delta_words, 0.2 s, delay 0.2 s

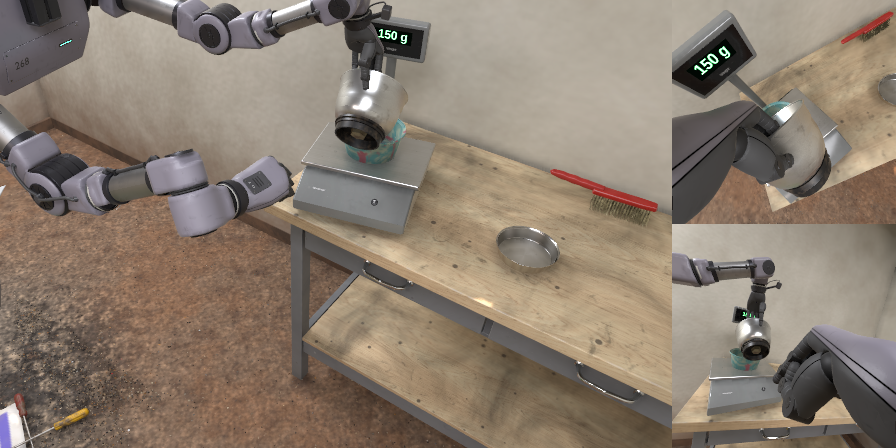R -92 619 860, 18 71 68, 72 -57 40, 0, tips 21 44 80, 20 47 124, 5 44 74, -11 40 66, -27 38 60. L 97 564 1181, -7 91 -42, -46 -40 -79, 0, tips 16 -41 122, 21 -57 124, 5 -53 125, -11 -55 122, -33 -69 109. Base. Camera 1733, 3 64 77, 100 -5 0

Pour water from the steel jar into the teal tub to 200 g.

R right 1t500500500i500500500m500500500r500500500l500499500 L right 1 up 3 away 1 tipaway 0t502473486i499516493m500511494r500505498l497501500 B500500500
